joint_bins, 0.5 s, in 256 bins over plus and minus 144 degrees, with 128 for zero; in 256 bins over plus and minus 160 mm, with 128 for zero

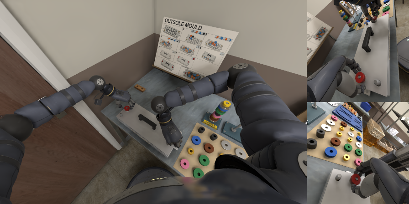R joints 82 35 -111 119 105 -88 -118, 281 -159 80, 0 0 -100, -93 -36 0, 27, tips 14 25 124, 24 67 125, 7 67 125, -10 40 60, -21 40 55. L joints 71 29 -85 77 107 -62 -63, 536 50 84, 0 1 -100, 19 98 1, 39, tips 15 -20 124, 24 -73 125, 7 -74 126, -10 -40 65, -21 -39 59. Torso joints 727. Base. Head -14 52. Camera 123 -18 631, 60 -15 -79, -25 -97 0

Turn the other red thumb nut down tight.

126 142 130 131 131 145 151 31 129 130 127 128 127 128 128 127 128 128 129 126 128 129 126 126 134 128 145 93 139 187 104 128 128 128 128 128 128 128 128 128 128 128 128 128 128 128 127 128 128 128 128 128
